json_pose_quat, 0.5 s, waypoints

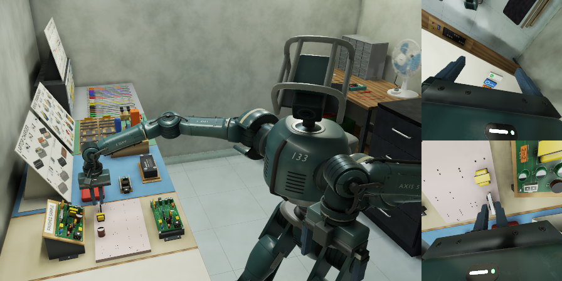R 553 -518 45, 0 1 -100, 96 -29 0, 16. L 350 366 317, 0 0 -100, 0 100 0, 110. Base. Camera 869 710 865, -51 -75 -43, -83 56 0
{"right": {"position": [0.553, -0.518, 0.045], "rotation": [0.004, -0.804, -0.594, -0.003], "gripper": 0.016}, "left": {"position": [0.350, 0.366, 0.317], "rotation": [0.000, -0.001, 1.000, 0.000], "gripper": 0.110}, "base": [0.000, 0.000, 0.000]}

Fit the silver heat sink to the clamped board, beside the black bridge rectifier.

{"right": {"position": [0.552, -0.518, 0.029], "rotation": [0.002, -0.804, -0.594, -0.003]}}
